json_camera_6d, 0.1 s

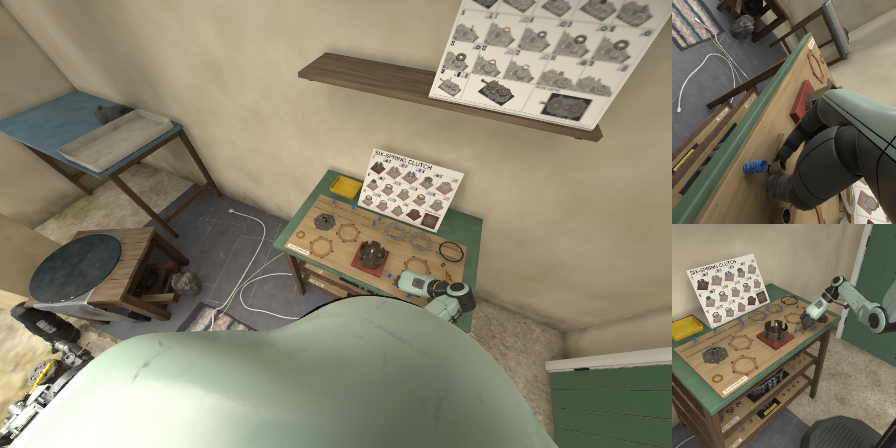R 286 255 919, 13 26 96, -91 -36 22, 11, tips 19 35 148, 20 78 150, 8 53 89, -13 48 79. Base. Camera 926, 0 -59 -81
{"arm": {"position": [0.286, 0.255, 0.919], "rotation": [-0.399, 0.896, -0.194, -0.908, -0.357, 0.217], "gripper": 0.011, "thumb": [0.019, 0.035, 0.148], "index": [0.020, 0.078, 0.150], "middle": [0.008, 0.053, 0.089], "ring": [-0.013, 0.048, 0.079]}, "base": [0.000, 0.000, 0.000]}

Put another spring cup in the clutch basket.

{"arm": {"position": [0.290, 0.256, 0.918], "rotation": [-0.399, 0.896, -0.194, -0.908, -0.358, 0.218], "gripper": 0.000, "thumb": [0.022, 0.060, 0.140], "index": [0.025, 0.055, 0.142], "middle": [0.008, 0.053, 0.085], "ring": [-0.013, 0.048, 0.076]}, "base": [0.000, 0.000, 0.000]}
